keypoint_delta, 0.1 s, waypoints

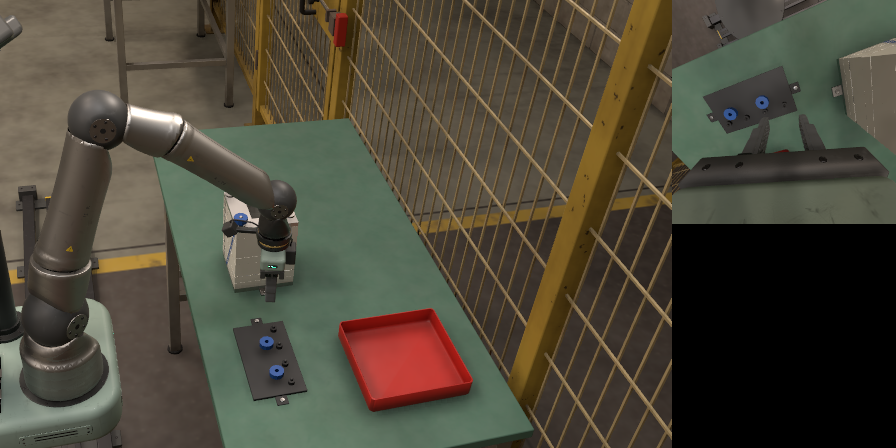R -24 1151 1262, 0 100 0, -4 0 100, 42. Base. Camera 1281, 6 61 79, 100 -10 0

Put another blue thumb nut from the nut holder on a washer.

R499539461516500503483500497 B500501500
